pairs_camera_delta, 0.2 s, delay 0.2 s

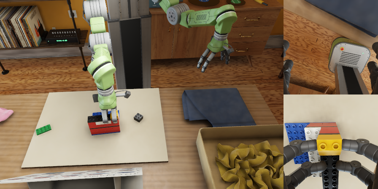R -129 95 925, 3 72 70, 13 69 -71, 27, tips 19 -23 130, 18 20 130, -18 15 129, -18 -15 129. L 361 -154 1108, 2 71 71, -91 31 -29, 126, tips 18 74 147, 18 -74 147, -18 -74 147, -18 74 147. Base. Camera 824, -2 -71 -71

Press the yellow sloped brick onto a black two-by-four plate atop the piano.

R: position x=+0 y=+1 z=+1 grip=-1 thumb thumb_x=+0 thumb_y=+0 thumb_z=+0 index index_x=+0 index_y=+0 index_z=+0 middle middle_x=+0 middle_y=+1 middle_z=+0 ring ring_x=+0 ring_y=-1 ring_z=+0 | L: position x=+0 y=+0 z=+0 | base forward=+0 left=+0 turn_left=+0.0
